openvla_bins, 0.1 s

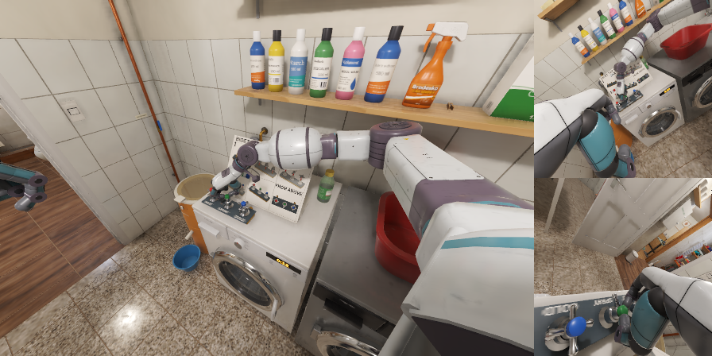R -181 81 799, -7 64 77, -97 15 -21, 4, tips 24 40 132, 27 74 133, 9 55 79. L -427 70 283, 0 80 60, -54 50 -67, 28, tips 24 -24 133, 25 -92 135, 9 -54 93. Base. Head -37 37. Camera 624, 0 -80 -60

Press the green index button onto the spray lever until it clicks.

129 126 126 128 128 128 0 128 128 128 128 128 128 128 128 128 128 128 128 128 128 128 61 128 128 128 128 128 128 128 128 128 128 128 128 128 128
